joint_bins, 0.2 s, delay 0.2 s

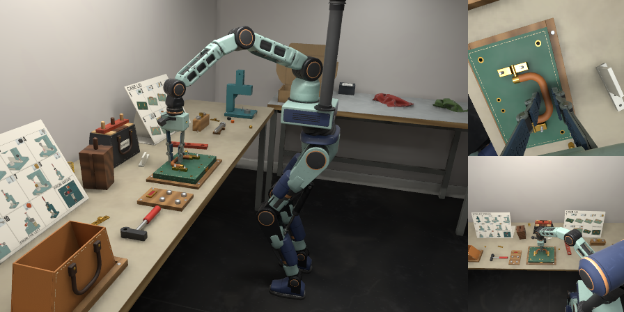R joints -42 64 13 63 -14 54 -37, 455 479 53, 0 0 -100, 100 6 0, 28. Torso joints 367. Base. Camera -226 1858 638, 28 -89 -35, -95 -31 4

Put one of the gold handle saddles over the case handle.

128 125 128 129 128 130 128 64 128 128 128 128
